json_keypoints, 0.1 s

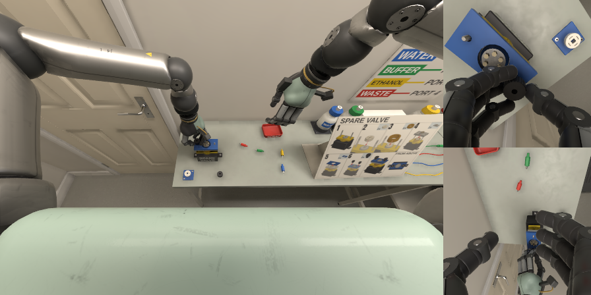R 467 -176 314, 20 24 -95, -98 3 -19, 44, tips 0 -32 145, 23 30 146, 0 30 146, -23 30 146. L 462 110 141, 0 0 -100, -66 75 0, 21, tips 0 17 144, 23 -9 144, 0 -22 147, -23 -8 144. Base. Head 0 60. Camera 122 0 678, 50 0 -87, 0 -100 0
{"right": {"points": [443.6, -204.4, 427.8, 498.4, -176.8, 319.8, 435.6, -175.0, 307.3], "thumb": [0.0, -31.6, 144.5], "index": [23.0, 30.2, 146.5], "middle": [0.0, 30.2, 146.5], "ring": [-23.0, 30.2, 146.5]}, "left": {"points": [462.4, 110.0, 260.6, 448.5, 125.8, 140.7, 475.5, 95.1, 140.5], "thumb": [0.0, 16.9, 144.1], "index": [23.0, -8.9, 144.0], "middle": [0.0, -21.7, 147.4], "ring": [-23.0, -8.5, 143.5]}, "base": [0.0, 0.0, 0.000], "head": [0.000, 1.049]}

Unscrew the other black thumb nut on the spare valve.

{"right": {"points": [443.5, -204.8, 428.2, 498.7, -177.2, 320.4, 435.2, -175.3, 307.8], "thumb": [0.0, -32.0, 144.6], "index": [23.0, 30.6, 146.6], "middle": [0.0, 30.6, 146.6], "ring": [-23.0, 30.6, 146.6]}, "left": {"points": [461.5, 108.7, 261.0, 448.4, 114.4, 141.1, 473.5, 103.6, 140.9], "thumb": [0.0, 16.0, 143.6], "index": [23.0, -11.6, 145.0], "middle": [0.0, -19.2, 146.9], "ring": [-23.0, -11.1, 144.6]}, "base": [-0.1, -0.1, 0.000], "head": [-0.002, 1.046]}
